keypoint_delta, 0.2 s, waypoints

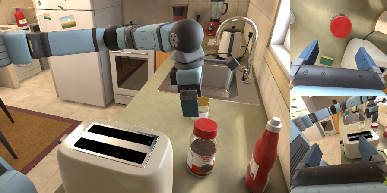R -288 138 161, 34 7 94, 94 3 -34, 94. L 121 276 473, 17 99 -4, -29 1 -96, 94. Camera 508, -1 48 88, 100 2 0

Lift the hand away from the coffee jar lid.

R500500500 L445487517537490489520496493
